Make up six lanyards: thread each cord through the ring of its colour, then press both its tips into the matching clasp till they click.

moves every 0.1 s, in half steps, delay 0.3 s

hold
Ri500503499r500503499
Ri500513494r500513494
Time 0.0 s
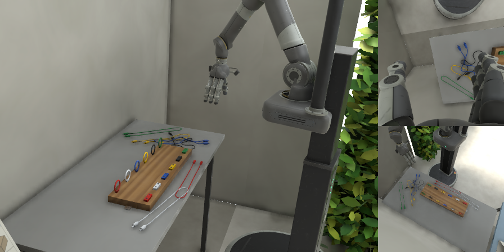C522 R547655753500600500452500412152t500408676i530590678m500590678r470590678e587516697

Ri500520490r500520490
Ri500528482r500528482
Ri500522485r500522485
Ri500515489r500515489
Ri500508494r500508494
hold
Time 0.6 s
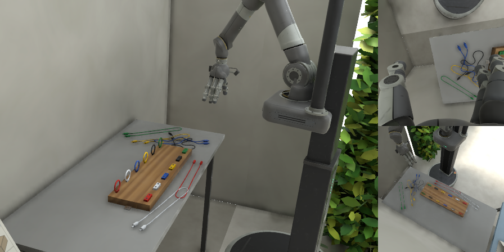C522 R547655753500600500452500412152t500407676i530613666m500590678r470613666e587516697

Rt500501500m500499500
R500508500t500509500m500491500
R500522500t500512500m500488500
R500532500t500511500m500489500
R500534500t500509499m500490499
R500524500t500508499m500489499
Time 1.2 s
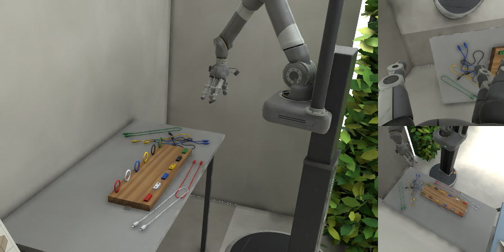C522 R547656753500600500452500412152t500410676i530625657m500587679r470625657e587516697

R502510500t500507500m500489500
Rt500507500m500488500
Rt500507500m500488500
R500500500t500508500m500488500
Rt500508500m500488500
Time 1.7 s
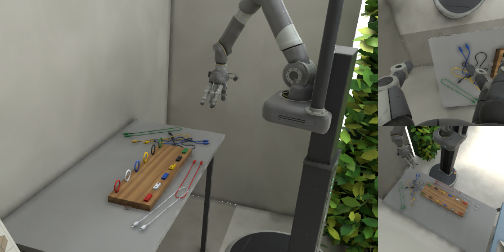C522 R547663753500600500452500412120t500425676i530625657m500569678r470625657e584519700

Rt500508500m500488499
R500498500t500509499m500488494
R500490500t500509500m500488489e498492500
R500478500t500510500m500487484e498478500
R500462500t500510500m500489487e500464500
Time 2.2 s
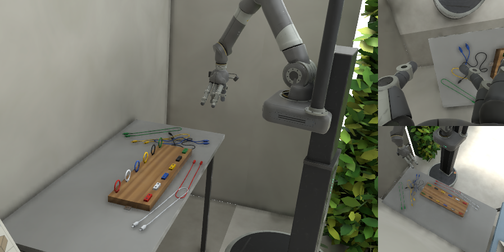C522 R547663753500600500452500412093t500435676i530625657m500551678r470625657e584519700

R500452500t500510499m500489492e503456497
R500450500t500511493m500490498e505456497
R500458500t500512488m500488500e502460499
R500464500t500512484m500495500e498462500
R500460500t500512487m500495500e500460500
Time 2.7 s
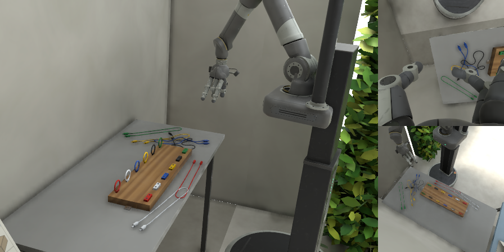C522 R547656753500600500452500412063t500446676i530625657m500533661r470625657e584511700

R500460500t500510492m500497500e500460500
R500462500t500507497e500462500
R500468500t500506500e497464503
R500480500t500505501e492470506
Rt500507501
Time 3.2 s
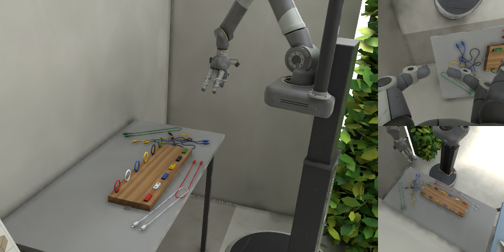C522 R547643753500600500452500412031t500466658i530625657m500521660r470625657e585500699

R500500500
Rt500505500
Rt500501499i500499501m500497499r500499501
Rt500503497i500497503m500492496r500497503
Rt500500499i500499500m500498499r500499500 B500500501
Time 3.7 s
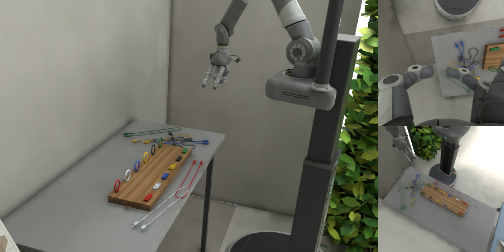C522 R547639753500600500452500412021t500475658i530625657m500520660r470625657e583495701

Rt500502501i500501499m500502501r500501499 B500500506
Ri500502498r500502498 B500500515
Rt500501501 B500500523
R499500498 B500500531
Rm500501500 B500500538
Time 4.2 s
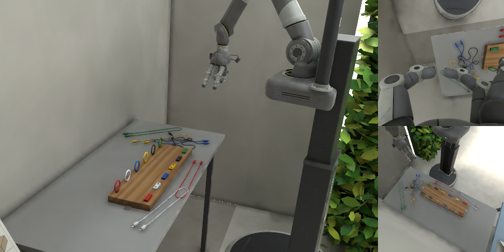C522 R546639753500600500452500412015t500477657i530623658m500516659r470623658e583495700

B500500544
R500498498 B500500550
B500500557
B500500562
B500500567
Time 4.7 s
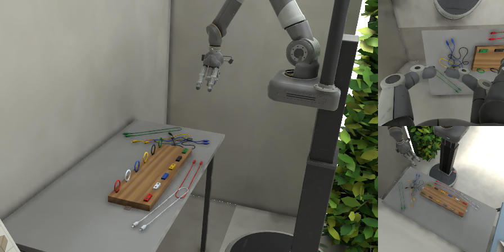C522 R536639742500600500462500407017t500478658i530625657m500519660r470625657e578495693

R498500500 B500500571
B500500575
R500500498 B500500578
B500500580
B500500580
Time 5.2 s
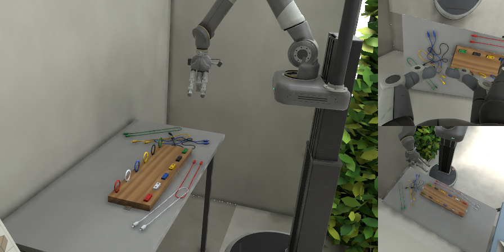C522 R518639712500600500488500401017t500478658i530625657m500519660r470625657e572494677

B500500581
B500500581
B500500581
B500500578
B500500575
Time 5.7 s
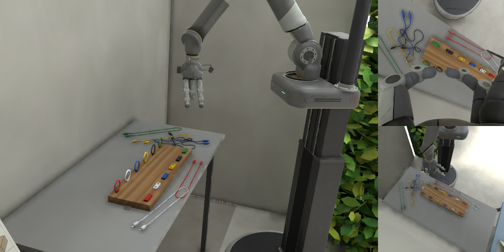C522 R507639677500600500516500401017t500478658i530625657m500519660r470625657e569494656

B500500572
B500500568
B500500564
B500500558
R500500502 B500500552
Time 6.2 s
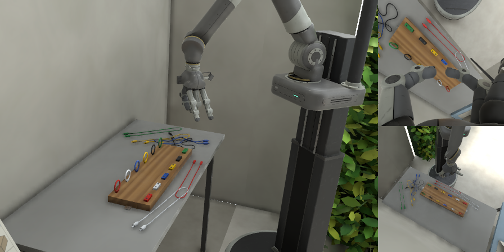C522 R508639634500600500547500412017t500478658i530625657m500519660r470625657e573494635

B500500545
B500500539
B500500532
R500500502 B500500524
B500500516
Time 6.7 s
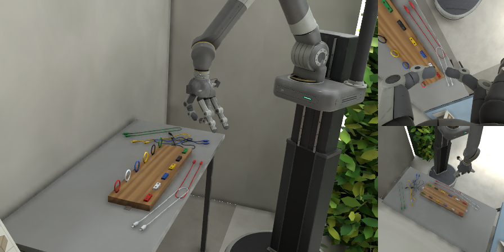C522 R516639606500600500565500424017t500478658i530625657m500519660r470625657e579494622

B500500509
R498498501 B503500503
B511500500
B523500499
B535500499
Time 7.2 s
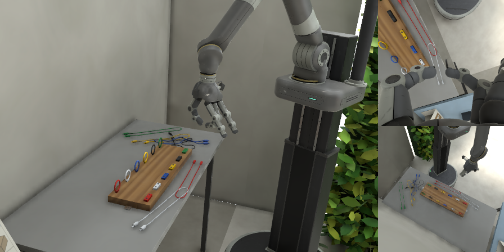C522 R521639597500600500571500429017t500478658i530625657m500519660r470625657e582494617

R497504495 B545500499
B552500500
B558500500
B562500500
B563500500
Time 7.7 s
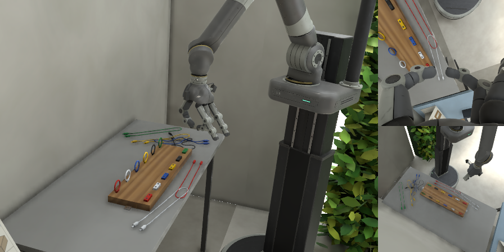C522 R511639586500600500571500430017t500478658i530625657m500519660r470625657e572494607

B561500500
B557500500
B551500500
B543500500
B533500500
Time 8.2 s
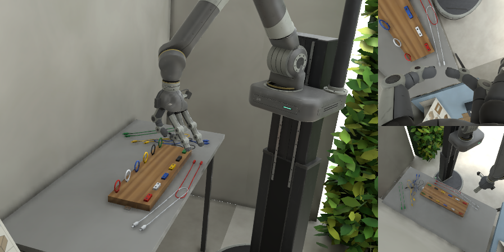C522 R487639562500600500571500430017t500478658i530625657m500519660r470625657e548494583

B522500500
B510500500
B502500497
B499500489
B500500479
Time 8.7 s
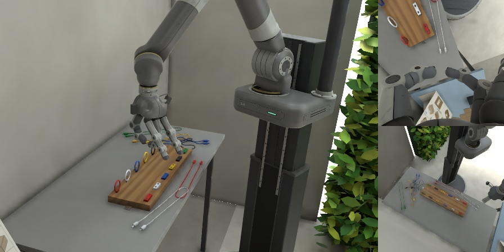C522 R472639547500600500571500430017t500478658i530625657m500519660r470625657e532495567

R498500501 B500500471
B500500463
B500500455
R500500502 B500500447
B500500441
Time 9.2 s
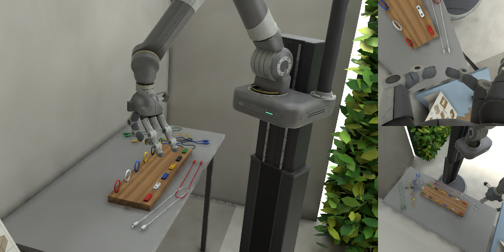C522 R469639552500600500568500426017t500478658i530625657m500519660r470625657e530494570

R500500502 B500500435
B500500431
B500500426
B500500423
B500500421
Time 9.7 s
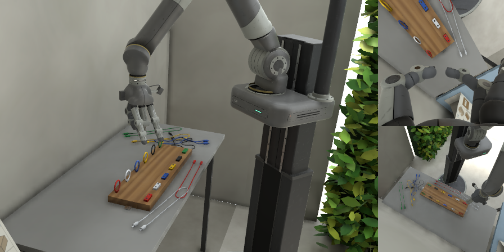C522 R459639580500600500550500413017t500478658i530625657m500519660r470625657e523494583

R500500502 B500500421
B500500420
B500500421
B500500423
B500500427
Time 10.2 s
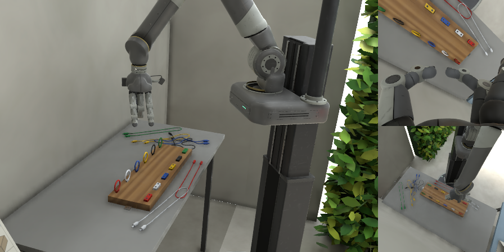C522 R457639619500600500522500402017t500478658i530625657m500519660r470625657e519494604

R500500498 B500500430
B500500435
B500500441
B500500448
B500500455
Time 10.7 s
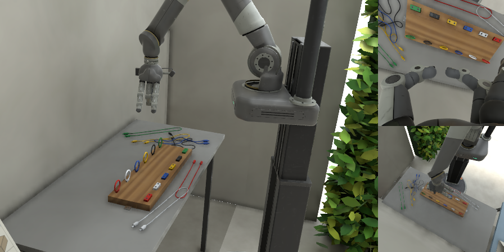C522 R466639657500600500493500400017t500478658i530625657m500519660r470625657e521494624

B500500463
B500500471
R499500498 B500500479
B500500488
R499500498
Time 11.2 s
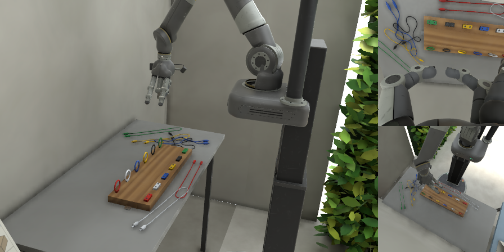C522 R478639680500600500474500403017t500478658i530625657m500519660r470625657e526494637

hold
hold
hold
R507502504
R514506510500496500500
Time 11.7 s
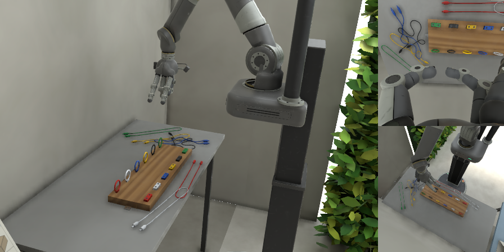C522 R480639684500600500470500405017t500478658i530625657m500519660r470625657e527494639

R524520518500488500500
R533538524500478500500
R541558528500466500500
R545572529500454500500
R543580529500448500500
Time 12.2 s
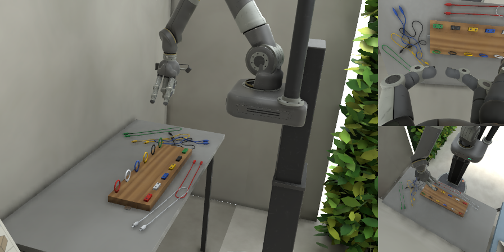C522 R484641686500600500474500403017t500478658i530625657m500519660r470625657e527495641

R541582528500444500500e507544582
R539584526500444502500e522550591
R539584526500444502500e527556593
R539584526502444500500e526560588
R537584525501446502500e526564580
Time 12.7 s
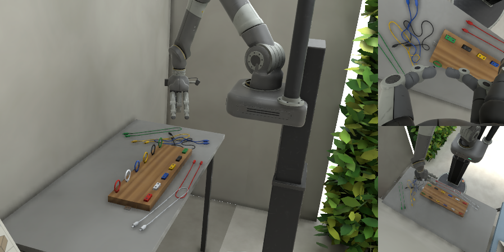C522 R494658693501600500512500401018t500478658i530625657m500519660r470625657e527505660

R537584525500446502500e528568572
R539582528500446500500e528570566
R541578528502448500500e533570561
R541574528502454500500e540568557
R541560526500466500500e540558547
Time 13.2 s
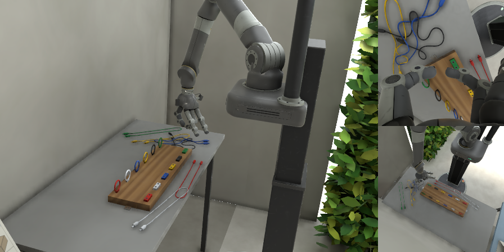C522 R506685701500600499567500425018t500478658i530625657m500519660r470625657e534523683

R536544523500478500500e530540530
R525526516502488500500e519526517
R514512510e509510506
R505502505e498500500
hold
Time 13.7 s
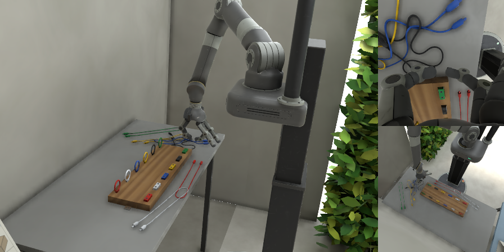C522 R516703708500600499590499456018t500478658i530625657m500519660r470625657e545540698

hold
hold
R500508500
R500518500
R498528500
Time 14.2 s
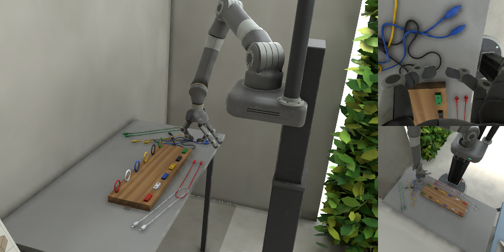C522 R518705710500600500591500458018t500478658i530625657m500519660r470625657e546541699

R498532500
R498530500
R498522500
R500518500
R500514500
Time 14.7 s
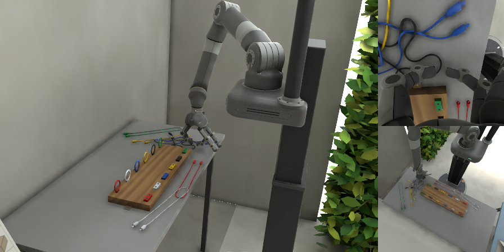C522 R518710709500600500590500457018t500478658i530625657m500519660r470625657e543546700

R500512500
R500508500
hold
Rm500500501
hold
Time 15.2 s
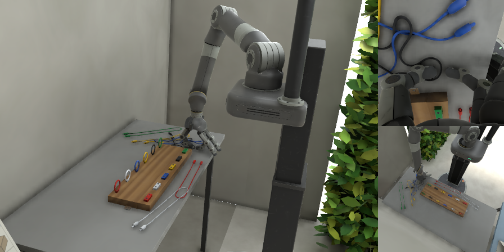C522 R518715710500600500590500457017t500479657i530625657m500519659r470625657e541550700

hold
R500510498t500504501m500496501
hold
R502512499
Rt500503501m500496501
hold
Rt500502501m500497501
Rt500503501m500497501
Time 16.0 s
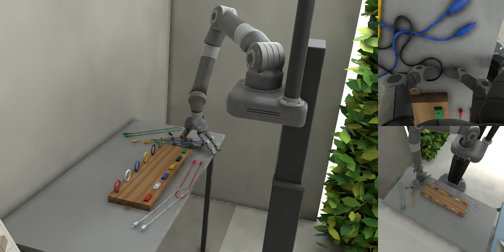C522 R517715710500600500591500457011t500482657i530625657m500516659r470625657e540550700

R502510499m500497501
R503504497t500503501m500497501
R505496497t500503501m500497501
R510476494t500503501m500497501
R517456490t500504501m500496501
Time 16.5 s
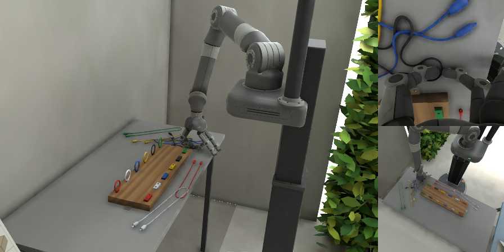C522 R517715710500600501591501458004t500485657i530625657m500512659r470625657e540550700

R526442486t500504500m500496500
R533440483t500505500m500495500
R526452488t500505497i500499501m500492495r500499501
R516468492t500514490i500494505m500477483r500494505
R507486496t500519486i500493506m500470476r500493506
